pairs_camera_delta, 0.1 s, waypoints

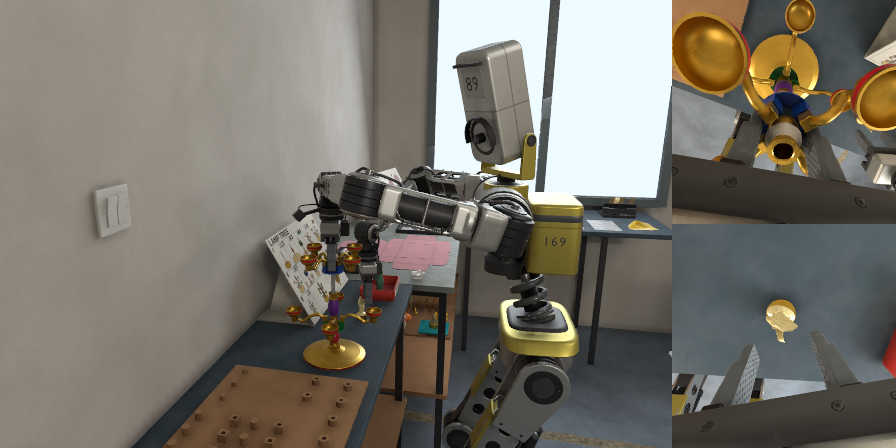R 98 226 1587, 3 97 24, -5 -24 97, 54. L -9 102 1321, 2 97 24, 9 -24 97, 39. Base. Camera 674, -1 -97 -24

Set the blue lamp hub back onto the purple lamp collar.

R: position x=-12 y=+18 z=+6 rotation rx=-0.1 ry=-0.2 rz=+1.0 | L: position x=+1 y=+9 z=+3 rotation rx=-0.4 ry=-0.5 rz=+0.2 grip=-9 | base forward=+0 left=+0 turn_left=+0.0
